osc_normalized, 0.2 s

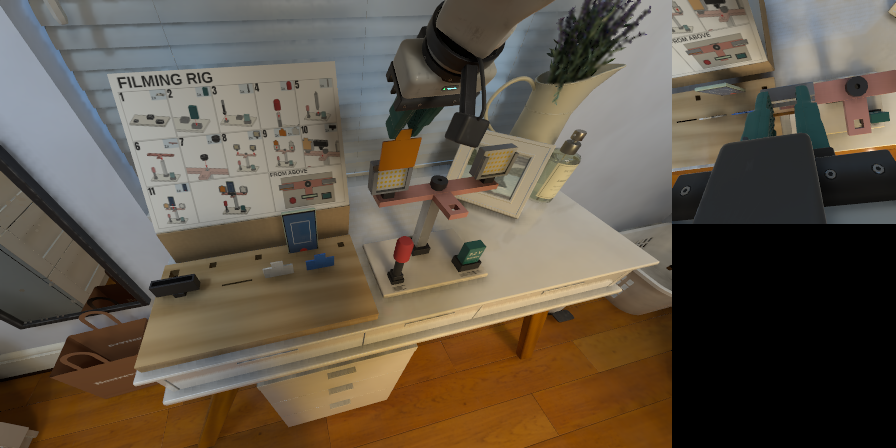R 897 127 1097, 55 17 -82, 30 -96 1, 23. Base. Head 4 44. Camera 524 200 1255, 71 5 -70, 7 -100 0

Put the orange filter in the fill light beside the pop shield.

[0.026, 0.014, -0.002, 0.000, 0.000, 0.000, 1.00, 0.000, 0.000, 0.000, 0.000, 0.000]
